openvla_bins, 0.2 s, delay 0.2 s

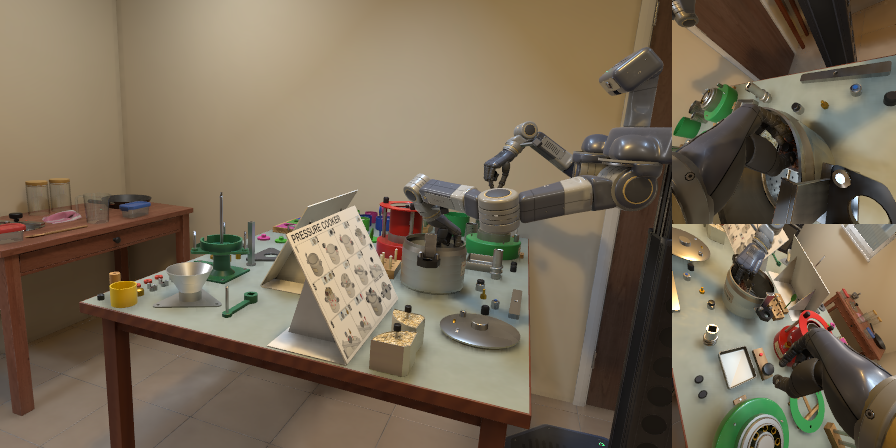R 592 -136 1703, -5 98 21, -95 2 -32, 6, tips 15 32 125, 16 61 125, 6 44 74, -10 40 66, -22 39 59. L 338 100 1418, -7 97 22, -94 1 -35, 16, tips 15 -29 124, 24 -60 125, 6 -61 125, -10 -43 56, -22 -41 51. Base. Camera 493, 4 -98 -21

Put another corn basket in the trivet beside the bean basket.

128 128 128 128 128 128 15 128 128 128 128 128 128 128 128 128 128 128 128 128 128 128 128 128 128 128 128 128 55 128 127 128 128 128 128 128 128 128 128 128 129 128 128 129 128 128 128
